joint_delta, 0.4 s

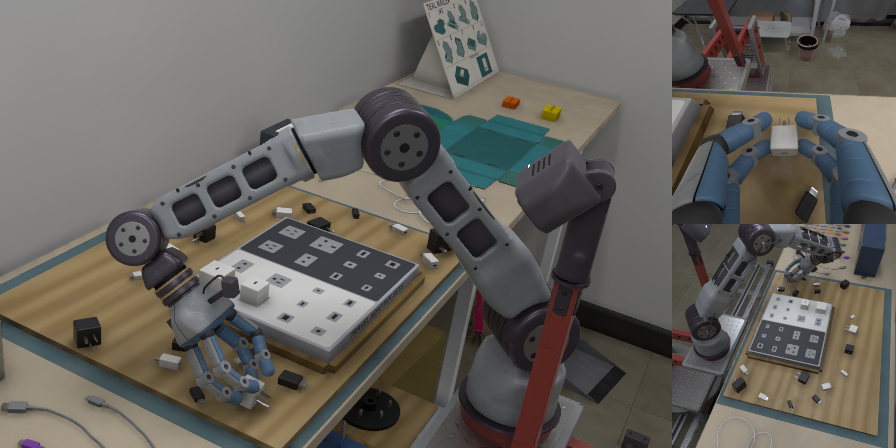R joints -41 36 85 27 100 -59, 601 397 55, -74 -7 -67, -9 100 0, 25, tips 19 -20 147, 18 21 146, -18 23 147, -18 -23 147. Torso joints 243. Base. Camera 108 1214 789, 39 -81 -45, -87 -48 11

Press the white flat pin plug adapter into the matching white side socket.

R513396516446494521501t500500500i500500500m500495499r500504499 B500500500
